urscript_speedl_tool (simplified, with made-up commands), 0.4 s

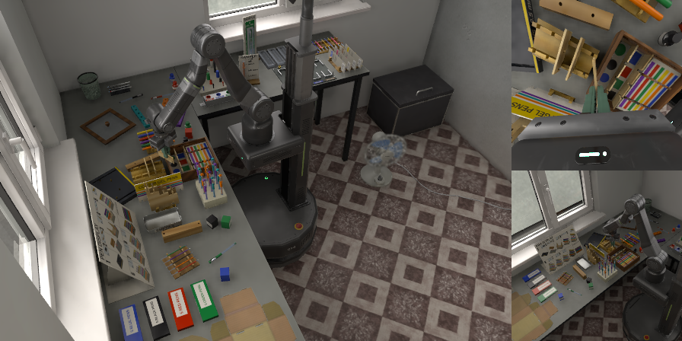R -416 1388 1434, 0 100 0, 60 0 80, 3. Base. Camera 1514, -1 72 69, 100 2 0

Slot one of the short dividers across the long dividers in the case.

speedl(in_tool([-0.038, 0.030, -0.007, 0.00, 0.00, -0.72]), a=5)
rq_move(254)
set_base([0.000, 0.000, 0.000])
